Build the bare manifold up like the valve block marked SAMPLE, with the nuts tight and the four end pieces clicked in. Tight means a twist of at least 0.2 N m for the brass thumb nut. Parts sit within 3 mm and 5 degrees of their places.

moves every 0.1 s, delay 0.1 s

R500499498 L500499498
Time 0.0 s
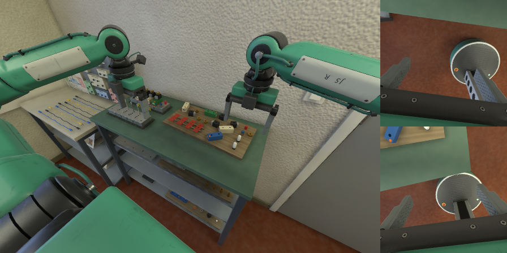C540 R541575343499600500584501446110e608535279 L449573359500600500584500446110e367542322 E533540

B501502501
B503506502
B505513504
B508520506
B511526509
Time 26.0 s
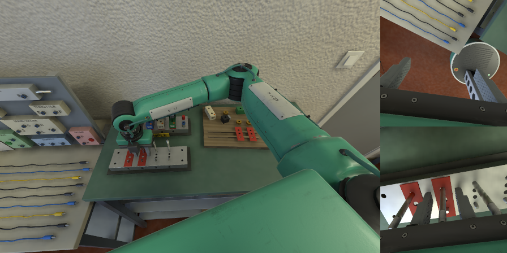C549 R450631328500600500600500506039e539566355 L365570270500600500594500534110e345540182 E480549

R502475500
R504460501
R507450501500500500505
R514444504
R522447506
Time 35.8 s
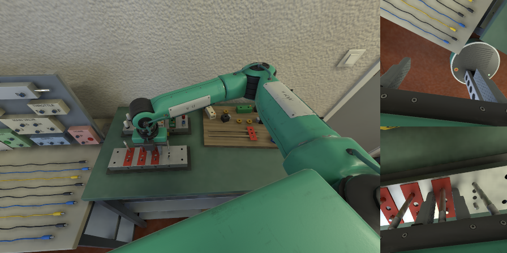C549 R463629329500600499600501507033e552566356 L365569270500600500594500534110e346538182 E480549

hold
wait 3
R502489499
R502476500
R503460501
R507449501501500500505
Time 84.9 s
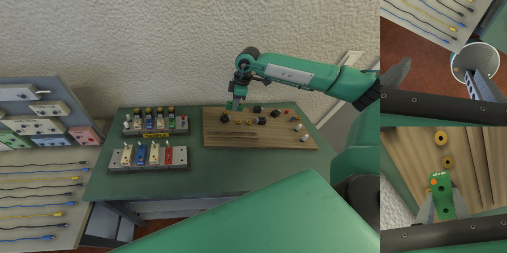C549 R547613380500600500476500403029e626559328 L365570270500600500594500534110e345540182 E480549

R451491462500531500500
R451492462500531500500
R451492462500531500500e469496524
R451492462500531501500e464494525
R451491462500531501500
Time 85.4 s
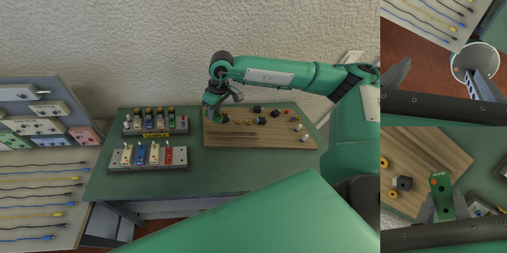C549 R520609360501600500427500431029e612558339 L365570270500600500594500534110e345540182 E480549

R451491462500531501500
R451492463500531500500
R452493463500529500500
R452493463500527501500e447494518
R455495465500519501500e447494514
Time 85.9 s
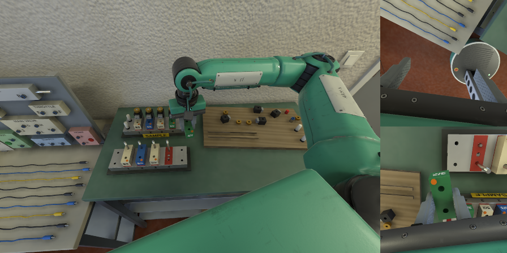C549 R493605340500600500402500480029e588556352 L365570270500600500594500534110e345540182 E480549

R461498469500509501500e452497510
R472502477500503501500e465502506
R483504485e477503503
R493504493e488503501
Re496499500
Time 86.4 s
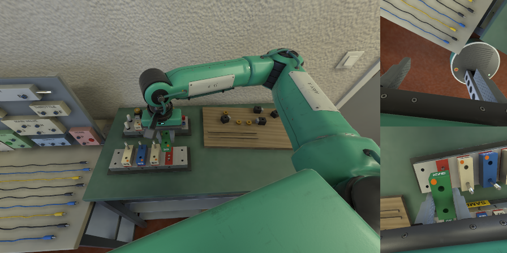C549 R477607327500600500400500493029e566556356 L365571270500600500594500534110e345541182 E480549

hold
R501498499
R501499499
R502502499
R502505500
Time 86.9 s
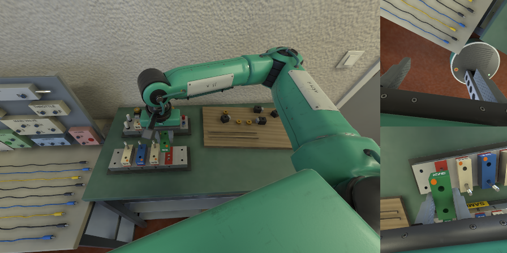C549 R476606327499600500400499493029e565554356 L365570270500600500594500534110e345540182 E480549

R502507500
R501508499
hold
hold
hold
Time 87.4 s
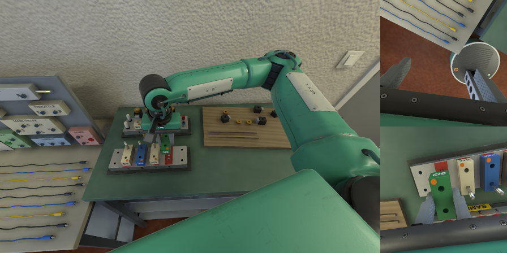C549 R476610327500600500400500494029e565556356 L365570270500600500594500534110e345540182 E480549

hold
R502499500
hold
R503500500
R502499499
hold
R501499499
R501501499
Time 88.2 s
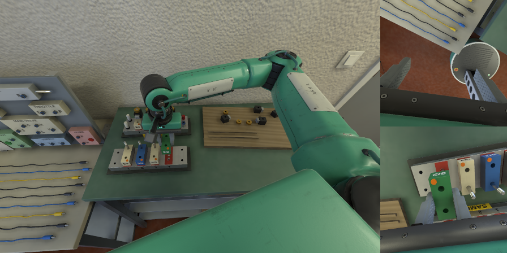C549 R477610327499600500400499493029e565556356 L365570270500600500594500534110e345540182 E480549

R501507499499500500500
R501514499
R501523500
R501527500
R501525499
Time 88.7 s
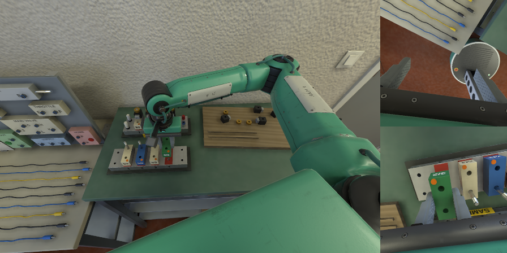C549 R476616327500600499400500493029e565560356 L365570270500600500594500534110e345540182 E480549

R501519499
R501514499
R501510499
R501505499
R501501499500500500510
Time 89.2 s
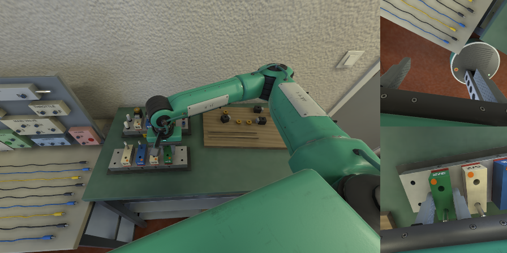C549 R476627327500600499400500493029e565566356 L365570270500600500594500534110e345540182 E480549

hold
hold
hold
hold
hold
R502489500
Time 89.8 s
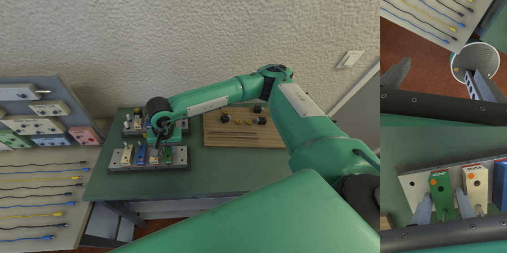C549 R476627327500600499400500493039e565567356 L365570270500600500594500534110e345540182 E480549

R502477500
R504462501
R509453503500499500505
R519456508500497500500
R530466512500494500500
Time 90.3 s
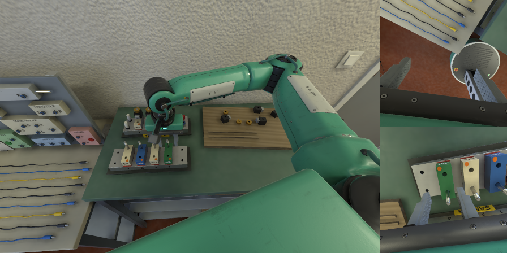C549 R479610328499600499400499492044e567559356 L365570270500600500594500534110e345540182 E480549

R543483518500487500500e546489490
R552497522500481500500
R558505525500477499500
R560508525500475499500
R560508526500474499500
